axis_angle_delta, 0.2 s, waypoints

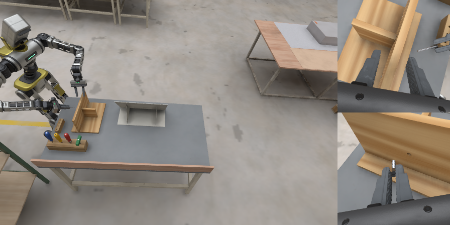R 481 -187 148, 53 63 -57, 80 -60 7, 8. L 547 -82 214, 25 -51 -82, -90 -44 0, 42. Base. Camera 1452 -892 1437, -12 60 -79, 94 31 10

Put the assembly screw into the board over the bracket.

right position: -0.3 1.2 -0.7; rotation: 0.25 -0.96 0.12 8.6; gripper: 0.6
left position: 0.5 -2.3 -0.8; rotation: -0.12 0.03 -0.99 4.0
base: 0.0 0.0 0.0
